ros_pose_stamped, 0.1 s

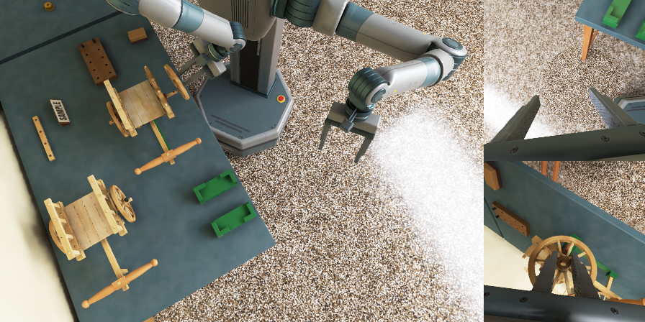R 378 -67 148, 43 -59 -68, 41 80 -43, 28. L 430 520 219, 28 11 -95, 2 -99 -11, 100. Base. Camera 853 395 1136, -28 -14 -95, -43 90 0
right_pose: {position: {x: 0.3779, y: -0.0672, z: 0.1484}, orientation: {x: 0.141, y: 0.906, z: -0.281, w: 0.283}}
right_gripper: {position: 0.0276}
left_pose: {position: {x: 0.4301, y: 0.5203, z: 0.2189}, orientation: {x: -0.989, y: 0.000, z: -0.139, w: 0.057}}
left_gripper: {position: 0.1000}
base: {forward: 0.0000, left: 0.0000, turn_left: 0.000}

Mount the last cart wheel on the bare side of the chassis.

right_pose: {position: {x: 0.3621, y: -0.0665, z: 0.0872}, orientation: {x: 0.198, y: 0.884, z: -0.304, w: 0.294}}
right_gripper: {position: 0.0000}
left_pose: {position: {x: 0.4302, y: 0.5198, z: 0.2190}, orientation: {x: -0.989, y: 0.000, z: -0.140, w: 0.057}}
base: {forward: -0.0001, left: 0.0000, turn_left: 0.000}
